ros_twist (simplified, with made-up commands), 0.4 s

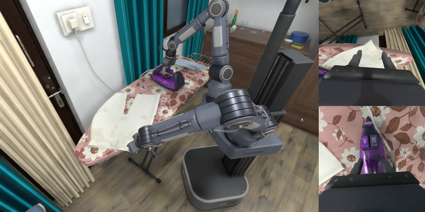R 347 -449 963, 15 -16 -98, -71 -71 0, 54. L 591 142 912, 24 -44 -87, 87 49 0, 60. Camera 551 637 1615, -10 -73 -67, -99 14 0

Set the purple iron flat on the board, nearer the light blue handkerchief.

right_twist: {linear: {x: 0.035, y: 0.013, z: 0.157}, angular: {x: 0.00, y: -0.01, z: 0.00}}
right_gripper: {position: 0.049}
left_twist: {linear: {x: 0.012, y: -0.040, z: -0.120}, angular: {x: 0.00, y: 0.01, z: -0.04}}
left_gripper: {position: 0.060}
